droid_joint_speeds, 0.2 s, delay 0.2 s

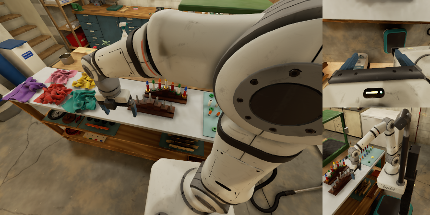R joints -59 5 111 0 64 59, 275 363 295, 0 0 -100, 0 -100 0, 110. Torso joints 562. Base. Camera -2 159 707, 62 7 -78, 11 -99 0

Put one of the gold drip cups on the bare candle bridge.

[0.03, -0.02, 0.02, 0.01, 0.00, -0.04, 0.00, 0.000, -0.001, 0.002, -0.06]
